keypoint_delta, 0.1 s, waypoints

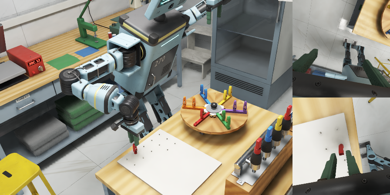R -137 949 1044, -1 100 0, -71 -1 70, 24. L 333 623 1670, 0 100 0, -62 0 -79, 110. Base. Camera 1023, -5 56 83, 100 8 0

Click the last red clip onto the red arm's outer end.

R500514500499500500499499501 L500500500 B500501500
